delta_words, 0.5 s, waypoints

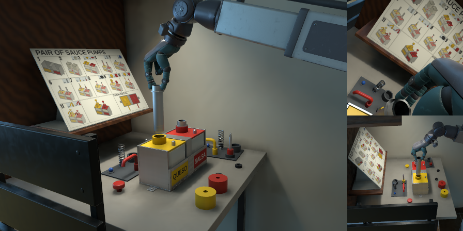R -53 83 800, 0 100 1, -77 -1 63, 24, tips 14 25 122, 24 63 123, 7 64 122, -8 29 65, -17 31 57. Base. Camera 388, -1 22 98, 100 3 0

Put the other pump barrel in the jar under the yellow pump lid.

R down 9 near 1 close 15t504525491i497486496m499490496r499500498l500500501 B500500500
